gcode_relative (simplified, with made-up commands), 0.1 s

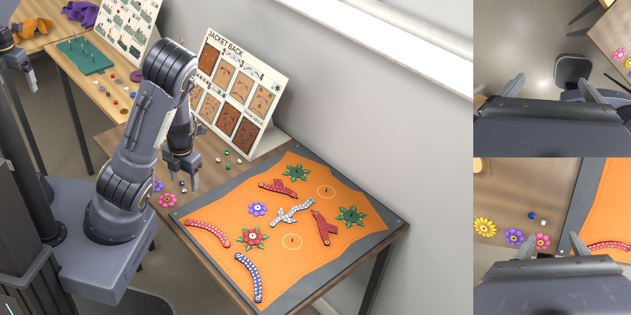R 270 -257 71, 0 0 -100, -32 -95 1, 68. L 339 300 259, 0 0 -100, 0 -100 0, 110. Base. Camera -644 -695 1086, 71 21 -68, 29 -96 0

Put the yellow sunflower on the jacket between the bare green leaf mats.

T1 G91 G1 X9.4 Y21.4 Z-0.5
T2 G91 G1 X0.4 Y0.2 Z-0.2
